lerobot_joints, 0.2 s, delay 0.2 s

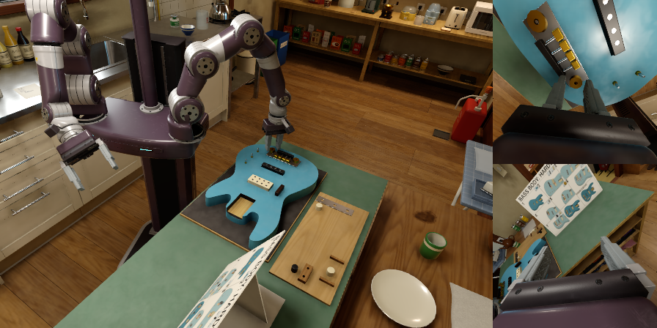R joints -18 -10 45 124 -50 -45 -136, 377 43 1090, 48 72 -49, 64 -68 -37, 94. L joints 121 21 28 106 -1 25 90, -119 482 943, -1 -1 -100, 50 -87 1, 36. Torso joints 747. Base. Camera 965 549 1684, -78 -12 -61, -20 98 6
{"right_j1.pos": -18.3, "right_j2.pos": -10.5, "right_j3.pos": 44.6, "right_j4.pos": 124.2, "right_j5.pos": -49.7, "right_j6.pos": -44.8, "right_j7.pos": -135.8, "right_grip.pos": 100, "left_j1.pos": 121.1, "left_j2.pos": 20.6, "left_j3.pos": 28.0, "left_j4.pos": 106.4, "left_j5.pos": -1.4, "left_j6.pos": 25.3, "left_j7.pos": 89.9, "left_grip.pos": 38, "t1.pos": 746.6, "forward.pos": 0.0, "left.pos": 0.0, "turn_left.pos": 0.0}

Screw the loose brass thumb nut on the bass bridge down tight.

{"right_j1.pos": -18.3, "right_j2.pos": -10.5, "right_j3.pos": 44.6, "right_j4.pos": 124.2, "right_j5.pos": -49.7, "right_j6.pos": -44.8, "right_j7.pos": -135.8, "right_grip.pos": 100, "left_j1.pos": 121.2, "left_j2.pos": 20.6, "left_j3.pos": 28.4, "left_j4.pos": 105.8, "left_j5.pos": -1.0, "left_j6.pos": 26.0, "left_j7.pos": 138.5, "left_grip.pos": 38, "t1.pos": 746.6, "forward.pos": 0.0, "left.pos": 0.1, "turn_left.pos": 0.0}
